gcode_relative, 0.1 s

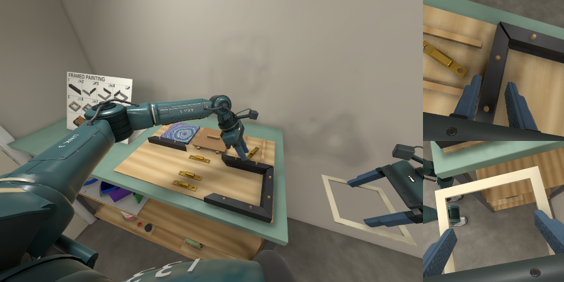R 438 -275 98, 0 50 -87, 100 0 0, 105. L 538 47 78, 1 -50 -87, -100 -3 1, 33. Base. Camera 111 28 462, 74 26 -62, 33 -94 0

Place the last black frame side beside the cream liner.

T1 G91 G1 X0.0 Y0.0 Z0.0 A0.0 B0.0 C0.0 S108.0
T2 G91 G1 X1.8 Y13.0 Z6.7 A0.0 B0.0 C6.5 S32.9
